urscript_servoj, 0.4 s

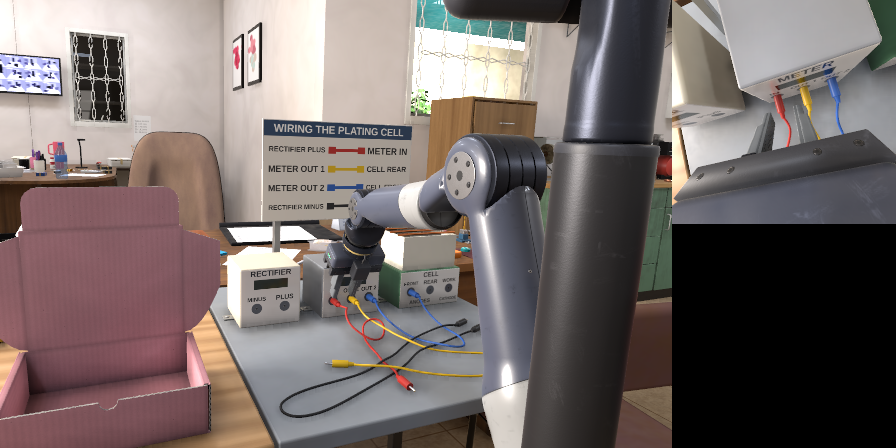R joints 1 29 71 0 50 0, 649 -9 75, 51 -1 -86, -1 -100 0, 31. Torso joints 218. Base. Camera -258 402 396, 90 -39 -18, -39 -92 3
servoj([0.0179, 0.5059, 1.2398, 0.0045, 0.8649, -0.0087])
rq_move(184)
set_torso([0.218])
set_base([0.000, 0.000, 0.0000])

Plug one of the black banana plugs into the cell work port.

servoj([0.0648, 0.4139, 1.3638, -0.1578, 0.7712, 0.2692])
set_base([0.000, 0.000, 0.0001])
